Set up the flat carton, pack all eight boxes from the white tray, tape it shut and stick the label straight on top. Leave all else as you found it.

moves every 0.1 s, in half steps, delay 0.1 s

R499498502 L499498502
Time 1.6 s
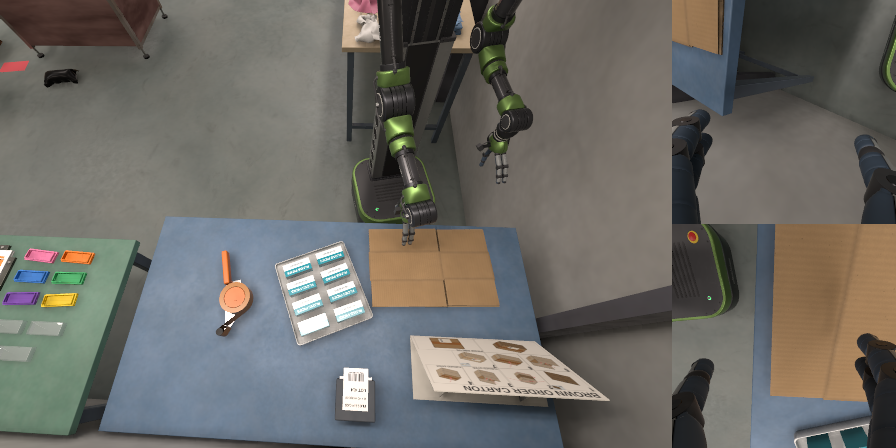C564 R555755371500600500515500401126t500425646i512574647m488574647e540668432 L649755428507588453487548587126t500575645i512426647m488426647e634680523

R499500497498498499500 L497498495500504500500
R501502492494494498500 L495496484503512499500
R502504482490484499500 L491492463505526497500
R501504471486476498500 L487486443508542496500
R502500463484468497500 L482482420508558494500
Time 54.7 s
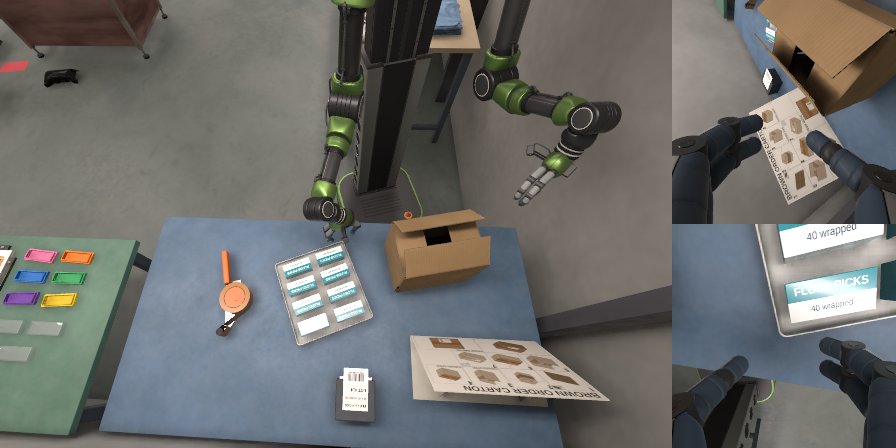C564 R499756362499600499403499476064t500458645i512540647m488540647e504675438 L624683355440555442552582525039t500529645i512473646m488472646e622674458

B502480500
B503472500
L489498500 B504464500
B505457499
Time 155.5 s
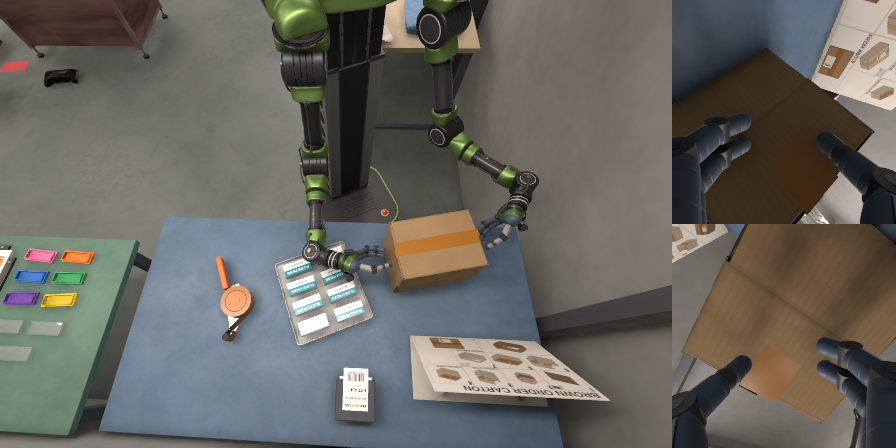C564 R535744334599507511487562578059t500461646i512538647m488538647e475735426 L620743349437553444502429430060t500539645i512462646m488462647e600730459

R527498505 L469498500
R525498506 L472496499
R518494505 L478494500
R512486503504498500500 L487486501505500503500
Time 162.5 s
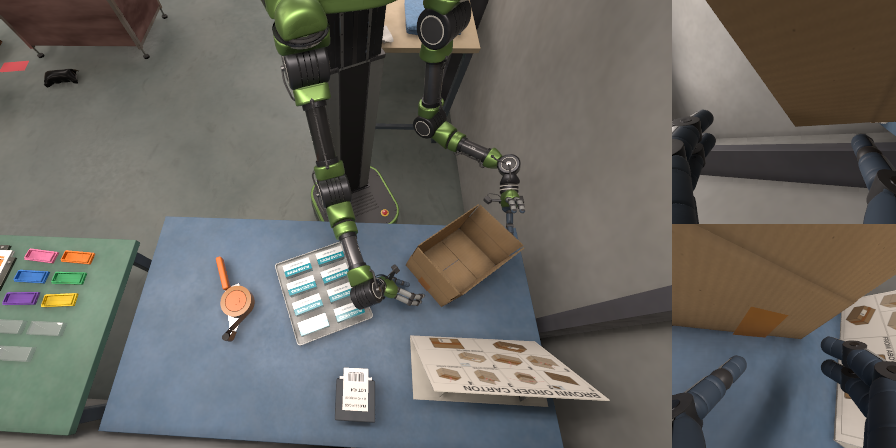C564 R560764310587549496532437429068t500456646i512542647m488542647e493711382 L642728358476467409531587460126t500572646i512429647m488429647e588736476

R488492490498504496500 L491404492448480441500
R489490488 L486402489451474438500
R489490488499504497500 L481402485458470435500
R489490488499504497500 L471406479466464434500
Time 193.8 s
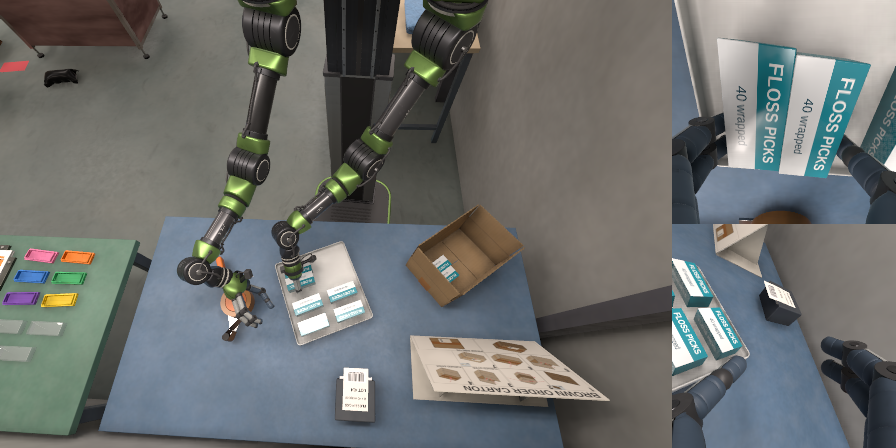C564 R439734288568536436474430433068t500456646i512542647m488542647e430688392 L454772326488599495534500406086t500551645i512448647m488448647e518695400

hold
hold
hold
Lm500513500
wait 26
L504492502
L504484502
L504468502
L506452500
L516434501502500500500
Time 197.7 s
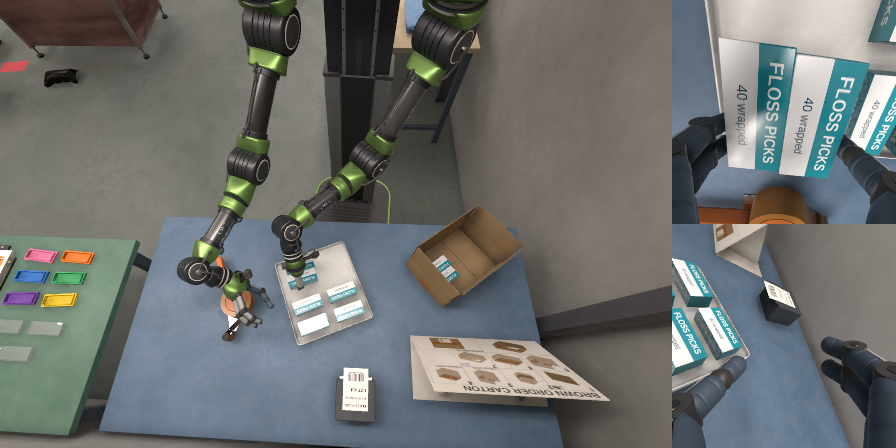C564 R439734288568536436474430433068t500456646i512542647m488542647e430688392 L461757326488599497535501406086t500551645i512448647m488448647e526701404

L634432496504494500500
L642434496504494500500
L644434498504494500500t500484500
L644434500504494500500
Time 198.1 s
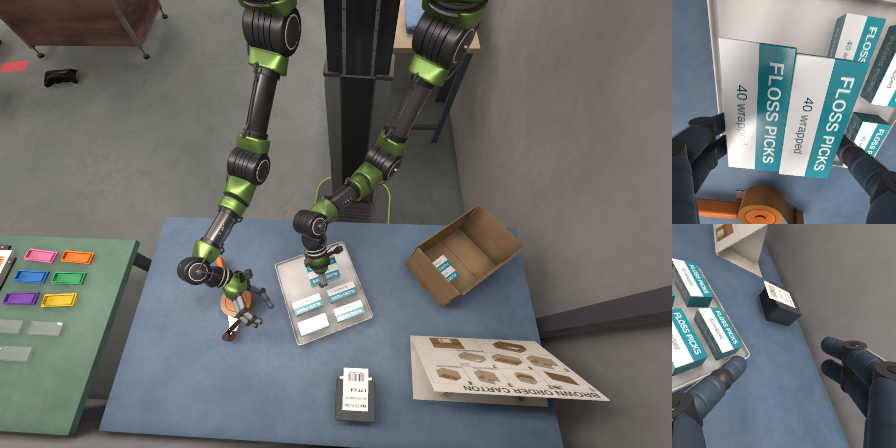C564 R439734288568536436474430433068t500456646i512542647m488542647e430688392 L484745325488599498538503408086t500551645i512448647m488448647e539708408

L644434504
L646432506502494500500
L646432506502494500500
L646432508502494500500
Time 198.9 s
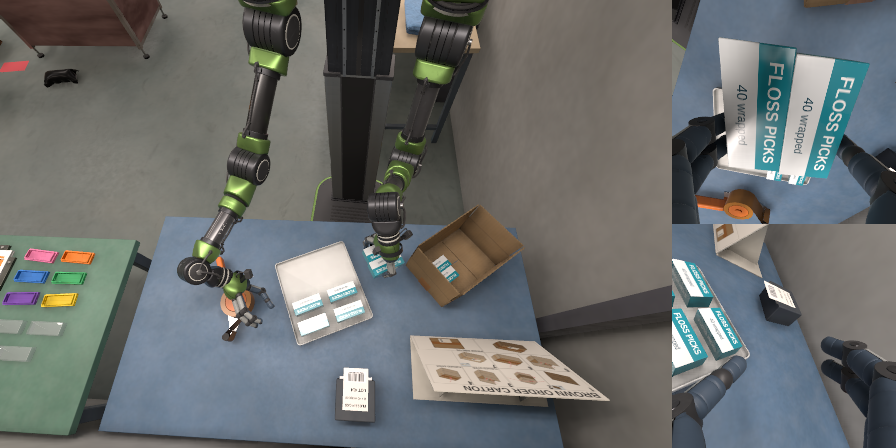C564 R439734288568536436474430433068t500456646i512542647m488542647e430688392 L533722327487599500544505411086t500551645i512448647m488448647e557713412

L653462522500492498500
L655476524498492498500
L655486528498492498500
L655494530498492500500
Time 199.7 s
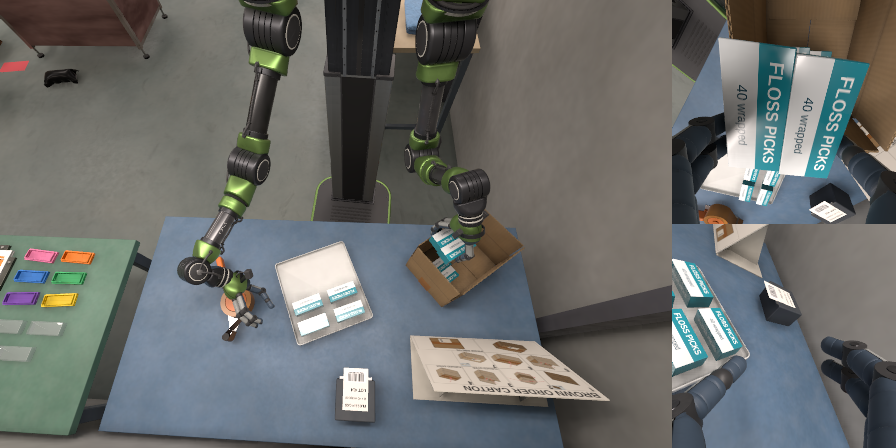C564 R439734288568536436474430433068t500456646i512542647m488542647e430688392 L586716336488599496553503415086t500551645i512448647m488448647e571716419

L621504531496494496500
L591502524496496496500
L561500519
L534498511
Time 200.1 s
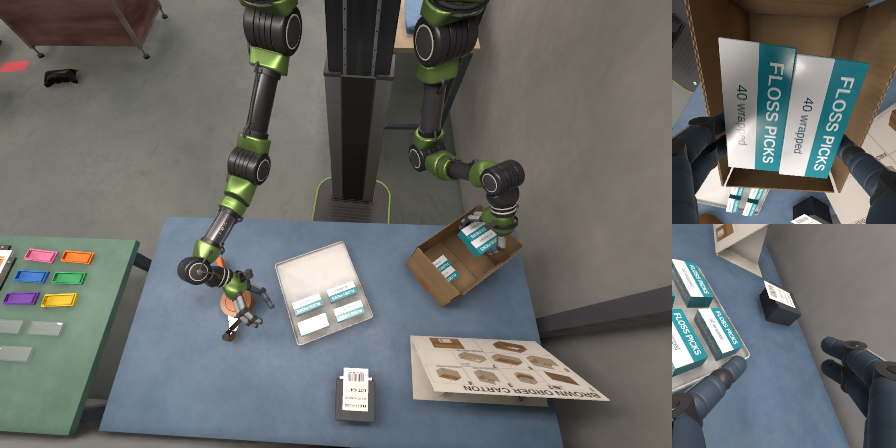C564 R439734288568536436474430433068t500456646i512542647m488542647e430688392 L606717341489599494555501417086t500551645i512448647m488448647e575716421

hold
hold
hold
hold
hold
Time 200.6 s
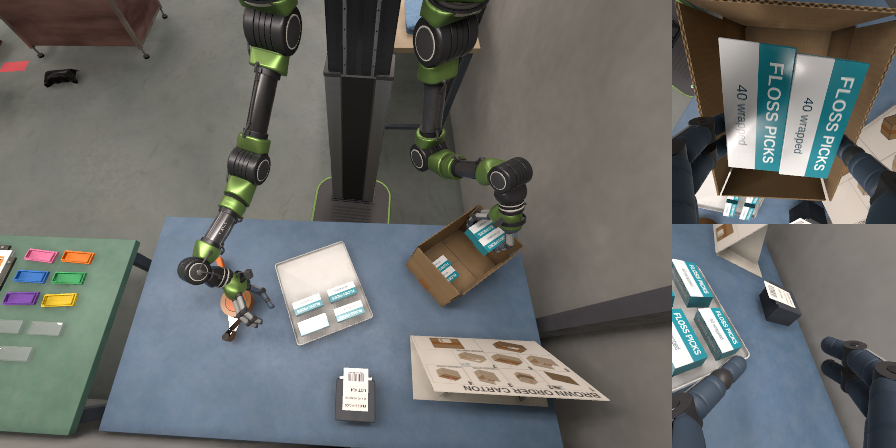C564 R439734288568536436474430433068t500456646i512542647m488542647e430688392 L609717342489599493555500417086t500551645i512448647m488448647e576716421

L498498502
hold
hold
L498498502
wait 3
L500510502
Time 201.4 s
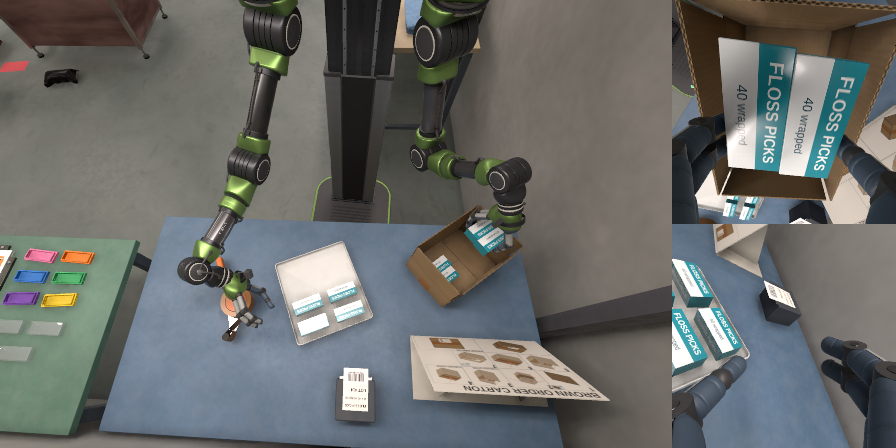C564 R439734288568536436474430433068t500456646i512542647m488542647e430688392 L609717342489599493556500417086t500551645i512448647m488448647e576716421

L500526502
L500552504500498500500
L500578504
L500606504
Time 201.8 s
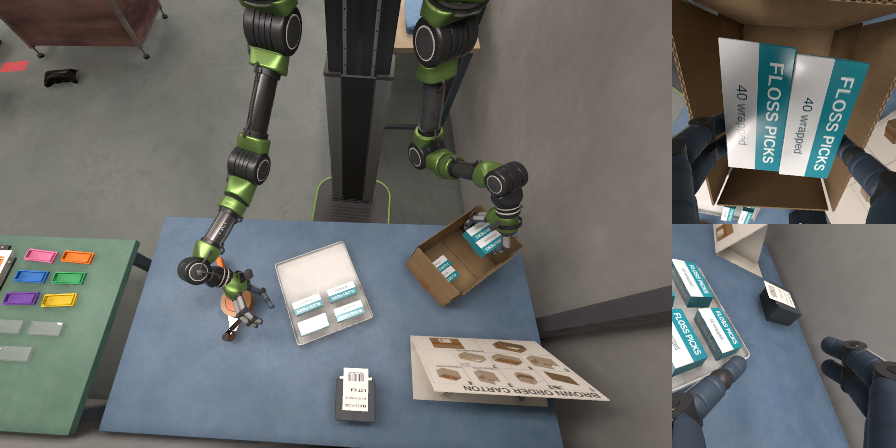C564 R439734288568536436474430433068t500456646i512542647m488542647e430688392 L609725342489599493556501417086t500551645i512448647m488448647e574717425

L500626502
L500638502
L500640502
L500632502
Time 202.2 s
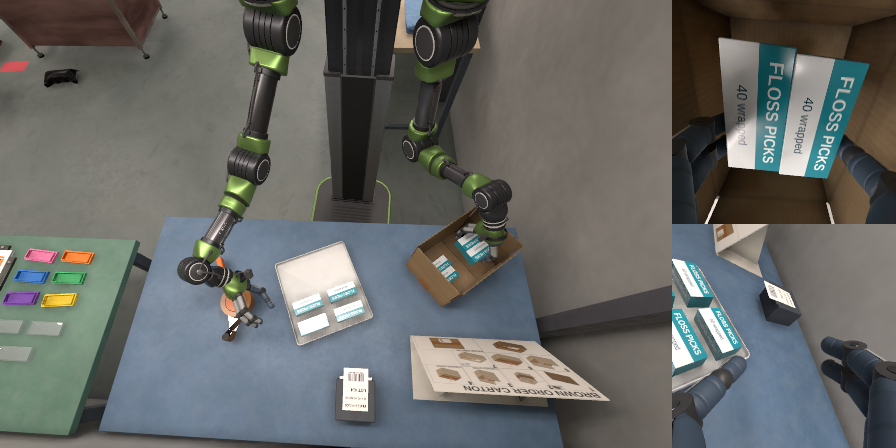C564 R439734288568536436474430433068t500456646i512542647m488542647e430688392 L609748342489599494556501417086t500551645i512448647m488448647e569718434

L500618502
L500596504
L500574502
L500552502
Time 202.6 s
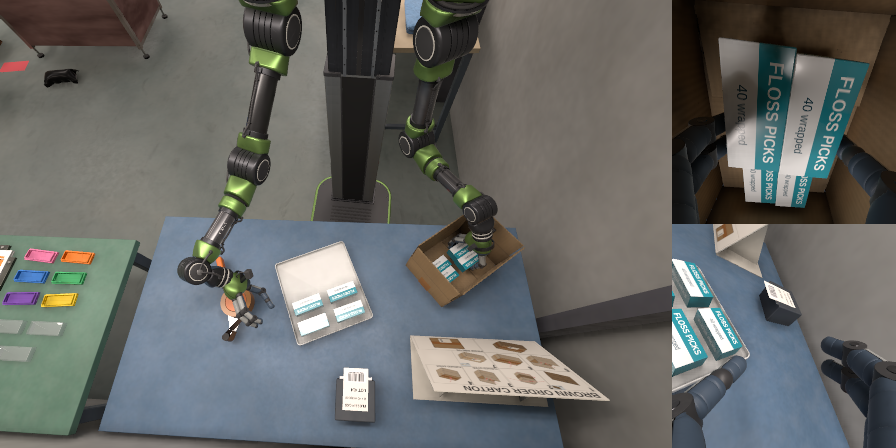C564 R439734288568536436474430433068t500456646i512542647m488542647e430688391 L609766342489599494556501417086t500551645i512448647m488448647e568718438

L500538502
L500524502
L500514502
L500506502
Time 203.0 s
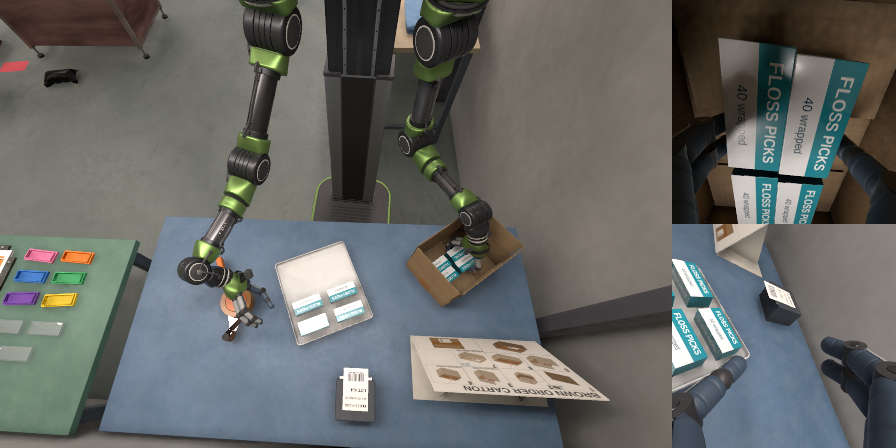C564 R439734288568536436474430433068t500456646i512542647m488542647e430688391 L609772342489599493556501417086t500551645i512448647m488448647e567718438

L500502502i500512500
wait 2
Lt500492500i500506500m500507500
Lt500499500i500500501m500500501
Lt500502500i500499500m500499500
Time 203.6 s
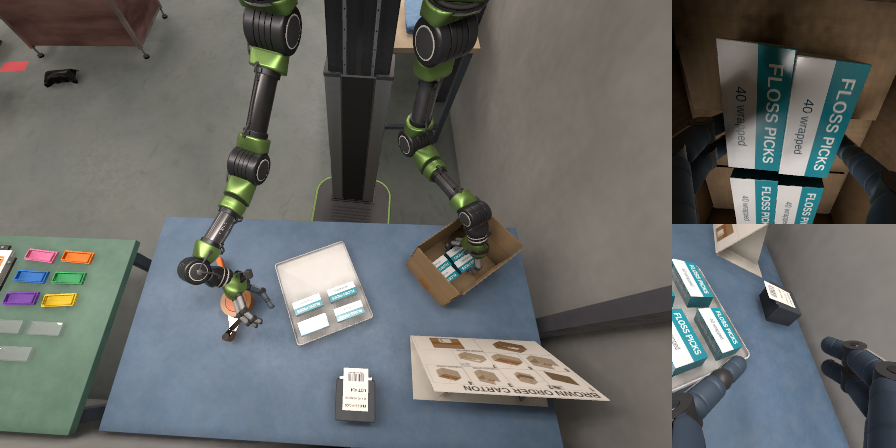C564 R439734288568536436474430433068t500456646i512542647m488542647e430688391 L609772342490599493556500417087t500551645i512447647m488447647e567718438

Lt500503500i500498500m500498500
Lt500503500i500497500m500497500
Lt500508500i500494500m500493500
Li500495500m500495500
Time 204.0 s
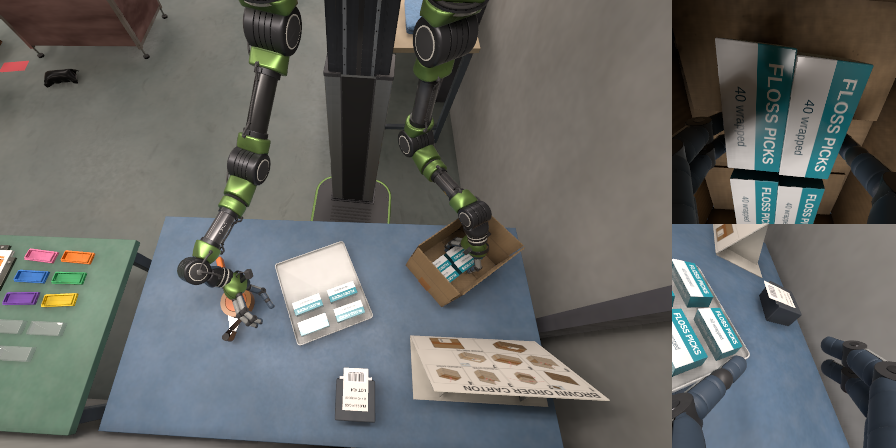C564 R439734288568536436474430433068t500456646i512542647m488542647e430688391 L609772342489599493556500417096t500556645i512443647m488443647e567718438

Lt500504501i500498500m500499500
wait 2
L500496502
L500490502
L500476502
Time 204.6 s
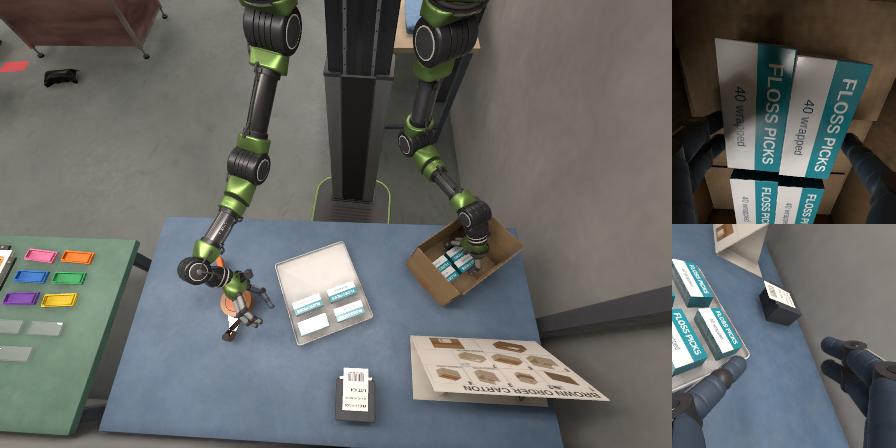C564 R439734288568536436474430433068t500456646i512542647m488542647e430688391 L609772342489599493556500417102t500560646i512441647m488441647e567718438

L500456502
L502432502
L502406502
L502380502
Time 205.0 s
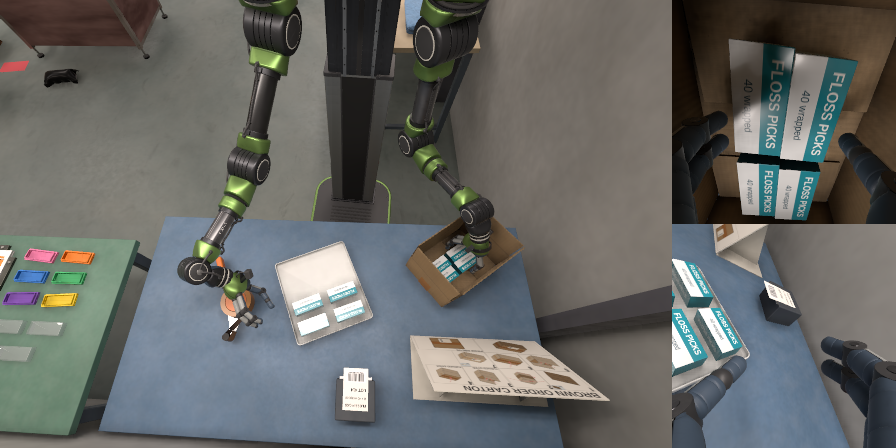C564 R439734288568536436474430433068t500456646i512542647m488542647e430688391 L609764342490599493556500417102t500560646i512441647m488441647e568718438

L500360502
L496352498
L486354493500500502500
L467370485
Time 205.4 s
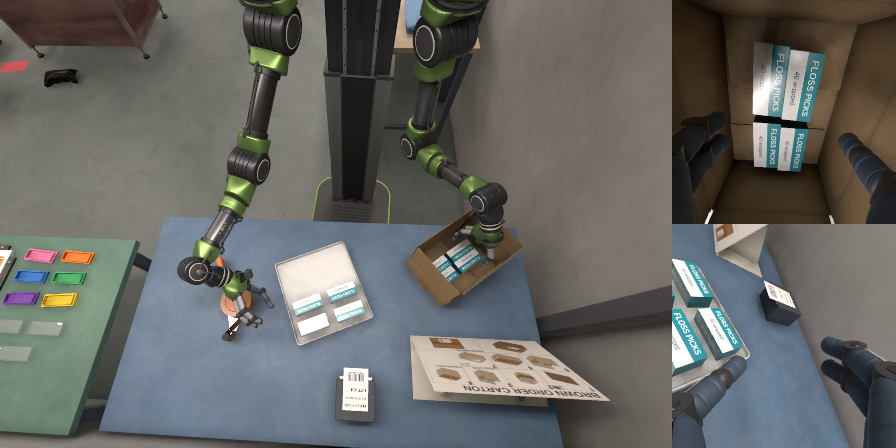C564 R439734288568536436474430433068t500456646i512542647m488542647e430688391 L608740342490599493556500417102t500560646i512441647m488441647e571718431

L441394472500502504500
L412424458500504508500
L386450447500506510500
L368472441500508510500
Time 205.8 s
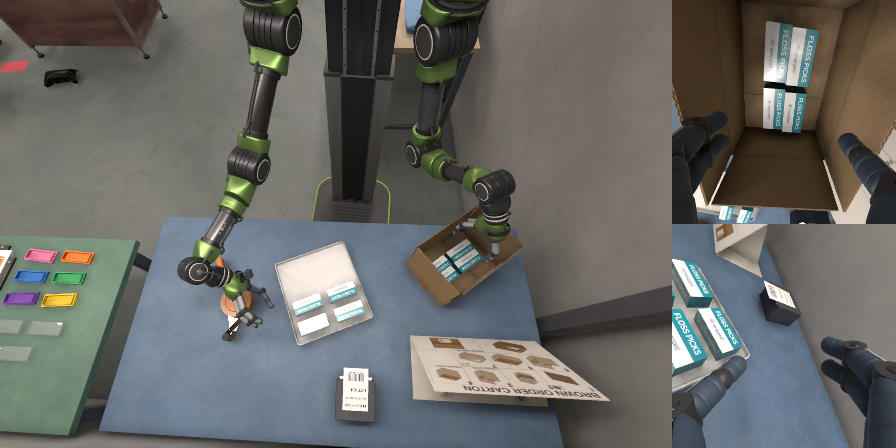C564 R439734288568536436474430433068t500456646i512542647m488542647e430688391 L597723336487599492555501417102t500560646i512441647m488441647e572716421

L358488438502508510500
L354502438502508510500
L354514442500506510500
L356524444500506510500
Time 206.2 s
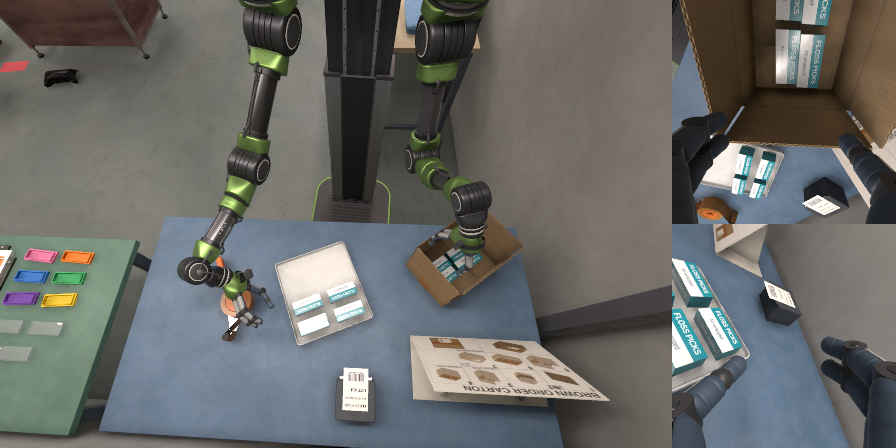C564 R439734288568536436474430433068t500456646i512542647m488542647e430688392 L573721325482598494551504414102t500560646i512441647m488441647e567714413

L358534448498506508500
L358540448498508508500
L358548452498508506500
L358550454496508506500
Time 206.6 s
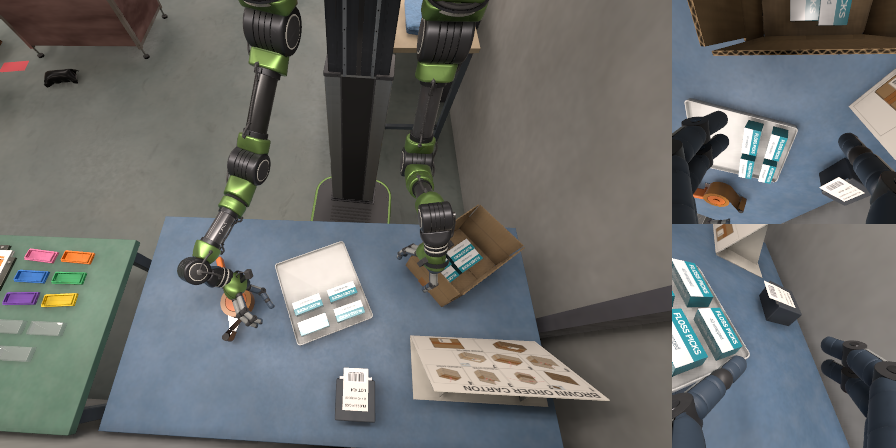C564 R439734288568536436474430433068t500456646i512542647m488542647e430688392 L548727315477597495548506412102t500560646i512441647m488441647e561712408

L358552456496508506500
L358552456494506506500
L358554458494506506500
L360554460494506506500
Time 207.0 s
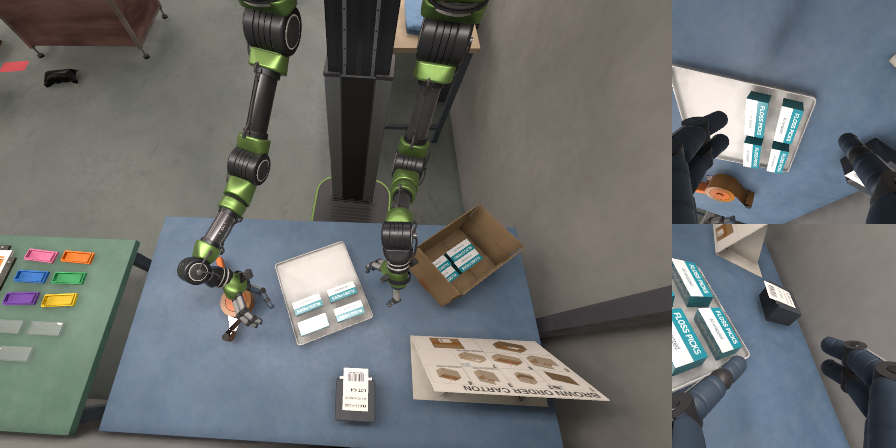C564 R439734288568536436474430433068t500456646i512542647m488542647e430688392 L523736307474596494544506410102t500560646i512441647m488441647e553709403

L357552462494508508500
L357552464492508508500
L357552466490508508500
L365548470490506508500
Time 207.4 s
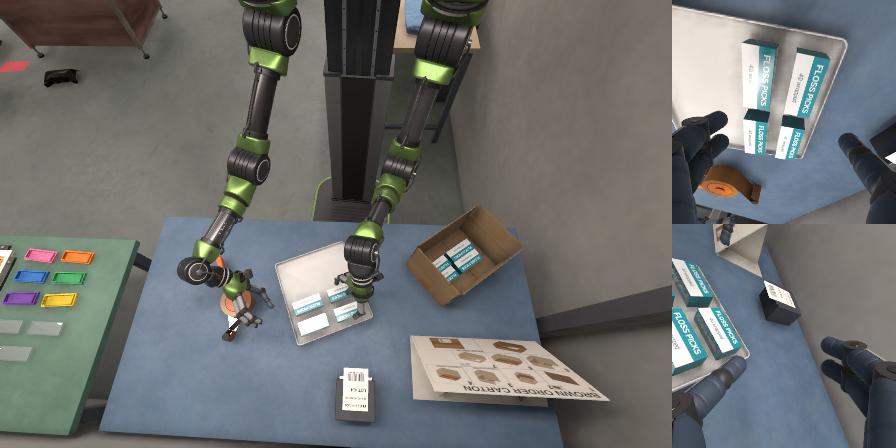C564 R439734288568536436474430433068t500456646i512542647m488542647e430688392 L497746299471595492539504408102t500560646i512441647m488441647e543704397

L377542475492506508500
L399532480492506506500
L428522487494504506500
L458514492494502504500
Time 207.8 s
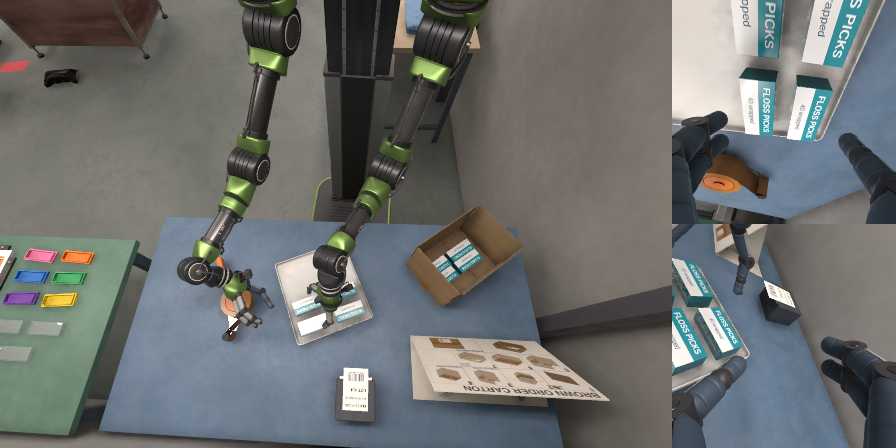C564 R439734288568536436474430433068t500456646i512542647m488542647e430689392 L476753295468594489535501407102t500560646i512441647m488441647e533697391

L482506497
hold
hold
hold
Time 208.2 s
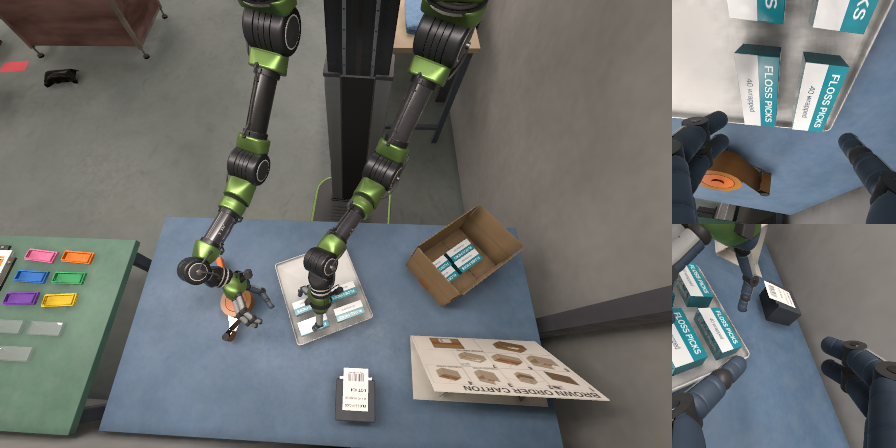C564 R439734288568536436474430433068t500456646i512542647m488542647e430689392 L472755294466593487535500406102t500560646i512441647m488441647e532696390

hold
hold
L506498502
hold
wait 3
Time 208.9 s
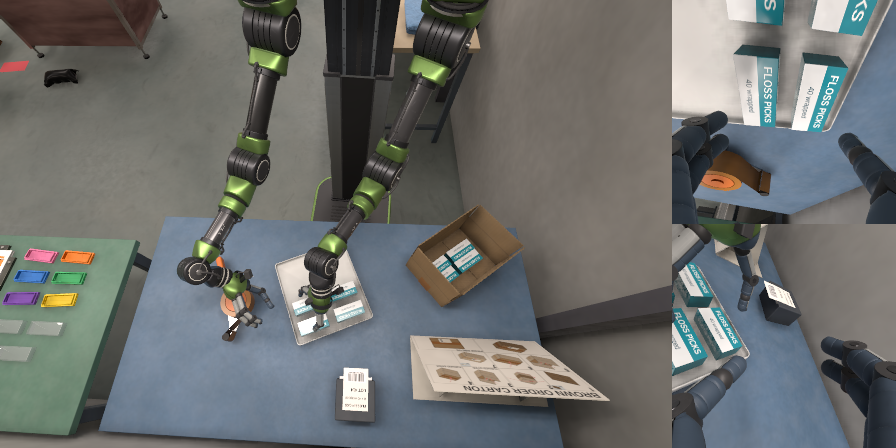C564 R439734288568536436474430433068t500456646i512542647m488542647e430689392 L472755294466593487535500406102t500560646i512441647m488441647e532696390

L502500500t500510500i500490500m500490500
L502504500t500511500m500489500
L502510502t500510500i500490500m500489500
L502518502t500506499i500493499m500494499
L502524502i500496500
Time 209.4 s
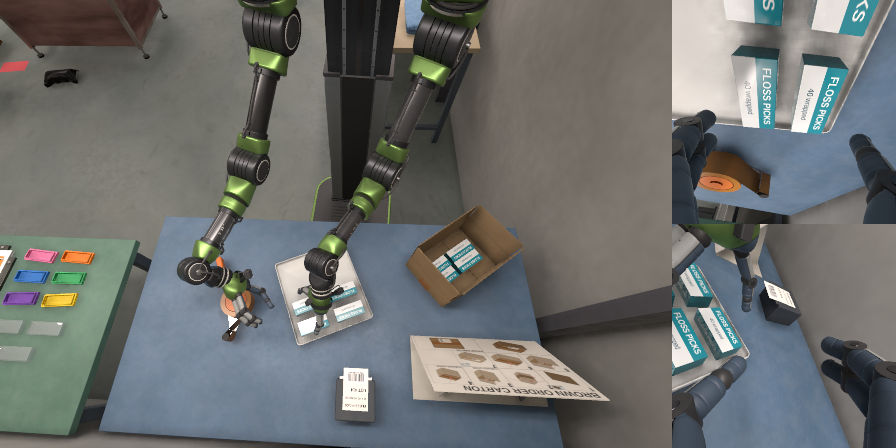C564 R439734288568536436474430433068t500456646i512542647m488542647e430689392 L472756294466593487535500406126t500572646i512429647m488428647e532696390

L502526502
L504528502t500501500m500499500
L504528502
L504530502
